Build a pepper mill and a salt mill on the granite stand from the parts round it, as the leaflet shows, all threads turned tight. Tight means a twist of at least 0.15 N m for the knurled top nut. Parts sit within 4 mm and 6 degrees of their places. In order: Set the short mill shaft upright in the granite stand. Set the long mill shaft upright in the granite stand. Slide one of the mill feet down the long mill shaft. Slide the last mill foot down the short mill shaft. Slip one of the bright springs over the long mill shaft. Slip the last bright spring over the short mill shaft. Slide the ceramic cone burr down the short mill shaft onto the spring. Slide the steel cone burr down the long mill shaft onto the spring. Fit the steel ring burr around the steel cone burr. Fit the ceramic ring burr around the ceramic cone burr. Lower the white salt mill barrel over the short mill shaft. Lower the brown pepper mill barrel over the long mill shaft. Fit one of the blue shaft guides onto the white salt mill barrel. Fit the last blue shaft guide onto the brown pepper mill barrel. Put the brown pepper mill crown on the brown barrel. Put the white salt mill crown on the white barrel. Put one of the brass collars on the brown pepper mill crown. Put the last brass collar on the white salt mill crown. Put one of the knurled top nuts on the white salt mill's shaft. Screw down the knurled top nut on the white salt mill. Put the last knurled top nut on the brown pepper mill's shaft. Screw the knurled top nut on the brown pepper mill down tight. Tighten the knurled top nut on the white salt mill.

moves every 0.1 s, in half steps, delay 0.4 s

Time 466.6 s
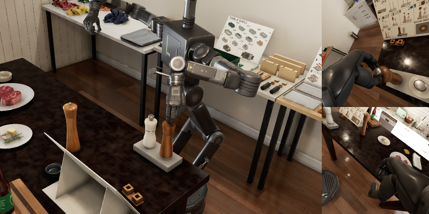C533 R415693747523597489458500409015t517526607i518568607m506544574r490540566l479539560e471676814 L520709555500600500503500600021t515471625i523434625m506435625r490460566l479461559e599672571

Lt501484495i499504498m499504497r500500497l500500498
Lt502482495i499508498m499508497l501500497
Lr500500497
Lr500500497l501499497
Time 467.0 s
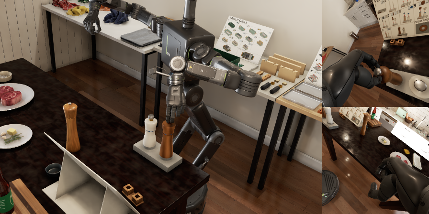C533 R415693747523597489458500409015t517526607i518568607m506544574r490540566l479539560e471676814 L520709555500600500503500600020t515471624i524435626m506437625r490460566l479461559e599672571

L499500498500526500500t502485495i499509497m500507497r500500497e531482517
L499500498500566500500r500500497l500500498
L502500499500596500500r500499497l500500498
L503500501500606500500
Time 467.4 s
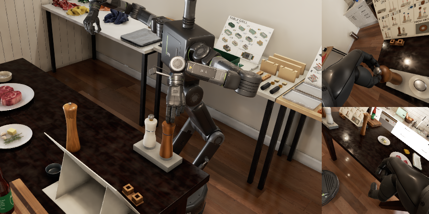C533 R415693747523597489458500409015t517526607i518568607m506544574r490540566l479539560e471676814 L520709555500600500503500600017t515467624i524434625m506438625r490460562l479461556e599672571

L500498500501602502500e558474552
L499498498501598502500r499499498l500499498
L497498497499592503500
L499500496499588503500e506528498
